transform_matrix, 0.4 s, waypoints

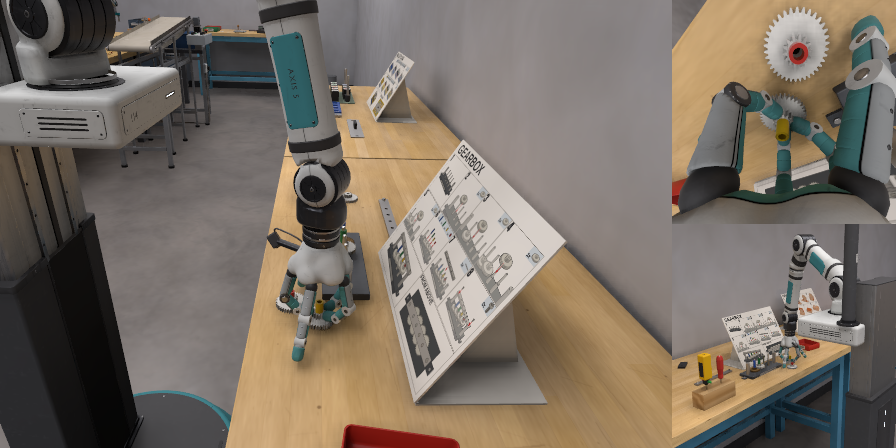R 473 -146 873, 0 0 -100, 100 4 0, 16, tips 0 -16 133, 98 -32 140, 9 12 133, -10 13 133, -104 -34 137. Base. Camera 481 -791 1372, 2 90 -44, 100 -1 3
matrix: -0.035 0.999 -0.001 0.473 0.999 0.035 0.005 -0.146 0.005 -0.001 -1.000 0.873; gripper: 0.016; thumb: 0.000 -0.016 0.133; index: 0.098 -0.032 0.140; middle: 0.009 0.012 0.133; ring: -0.010 0.013 0.133; little: -0.104 -0.034 0.137
base: 0.000 0.000 0.000

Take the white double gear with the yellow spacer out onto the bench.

matrix: -0.039 0.999 -0.003 0.473 0.999 0.039 0.002 -0.146 0.002 -0.002 -1.000 0.869; gripper: 0.001; thumb: 0.000 -0.014 0.131; index: 0.099 -0.032 0.140; middle: 0.008 0.011 0.131; ring: -0.008 0.011 0.132; little: -0.105 -0.034 0.136
